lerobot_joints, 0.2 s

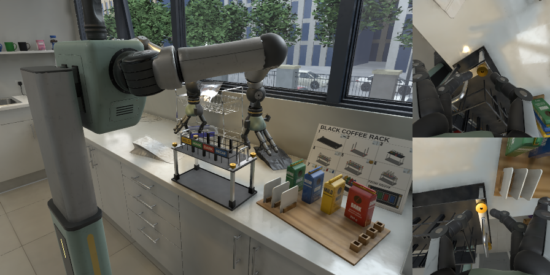R joints 104 43 -118 96 -70 8 -126, 549 -278 233, 0 0 -100, -4 -100 0, 32, tips 0 -25 145, 23 99 132, 0 24 146, -23 99 132. L joints 103 17 -117 95 -66 10 -48, 536 80 232, 1 1 -100, 83 -56 0, 32, tips 0 26 145, 23 -101 131, 0 -24 146, -23 -101 131. Torso joints 870. Base. Camera -325 -874 661, 66 67 -34, 71 -71 -2
{"right_j1.pos": 103.6, "right_j2.pos": 42.9, "right_j3.pos": -118.1, "right_j4.pos": 96.2, "right_j5.pos": -70.3, "right_j6.pos": 7.6, "right_j7.pos": -125.6, "right_grip.pos": 25, "right_thumb_x.pos": 0.0, "right_thumb_y.pos": -25.5, "right_thumb_z.pos": 144.6, "right_index_x.pos": 23.0, "right_index_y.pos": 99.4, "right_index_z.pos": 132.1, "right_middle_x.pos": 0.0, "right_middle_y.pos": 23.9, "right_middle_z.pos": 146.5, "right_ring_x.pos": -23.0, "right_ring_y.pos": 98.9, "right_ring_z.pos": 132.4, "left_j1.pos": 103.4, "left_j2.pos": 17.4, "left_j3.pos": -117.2, "left_j4.pos": 94.6, "left_j5.pos": -66.1, "left_j6.pos": 10.2, "left_j7.pos": -47.7, "left_grip.pos": 25, "left_thumb_x.pos": 0.0, "left_thumb_y.pos": 25.5, "left_thumb_z.pos": 144.6, "left_index_x.pos": 23.0, "left_index_y.pos": -100.9, "left_index_z.pos": 130.8, "left_middle_x.pos": 0.0, "left_middle_y.pos": -23.9, "left_middle_z.pos": 146.4, "left_ring_x.pos": -23.0, "left_ring_y.pos": -100.9, "left_ring_z.pos": 130.8, "t1.pos": 870.0, "forward.pos": 0.0, "left.pos": 0.0, "turn_left.pos": 0.0}

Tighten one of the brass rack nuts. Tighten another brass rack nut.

{"right_j1.pos": 103.6, "right_j2.pos": 42.9, "right_j3.pos": -118.1, "right_j4.pos": 96.3, "right_j5.pos": -70.3, "right_j6.pos": 7.5, "right_j7.pos": -125.6, "right_grip.pos": 25, "right_thumb_x.pos": 0.0, "right_thumb_y.pos": -25.6, "right_thumb_z.pos": 144.5, "right_index_x.pos": 23.0, "right_index_y.pos": 102.1, "right_index_z.pos": 129.2, "right_middle_x.pos": 0.0, "right_middle_y.pos": 23.8, "right_middle_z.pos": 146.4, "right_ring_x.pos": -23.0, "right_ring_y.pos": 102.6, "right_ring_z.pos": 128.8, "left_j1.pos": 103.4, "left_j2.pos": 17.4, "left_j3.pos": -117.2, "left_j4.pos": 94.7, "left_j5.pos": -66.1, "left_j6.pos": 10.2, "left_j7.pos": -47.7, "left_grip.pos": 25, "left_thumb_x.pos": 0.0, "left_thumb_y.pos": 25.7, "left_thumb_z.pos": 144.6, "left_index_x.pos": 23.0, "left_index_y.pos": -103.1, "left_index_z.pos": 129.4, "left_middle_x.pos": 0.0, "left_middle_y.pos": -24.1, "left_middle_z.pos": 146.4, "left_ring_x.pos": -23.0, "left_ring_y.pos": -103.1, "left_ring_z.pos": 129.4, "t1.pos": 870.0, "forward.pos": 0.0, "left.pos": -0.1, "turn_left.pos": 0.0}
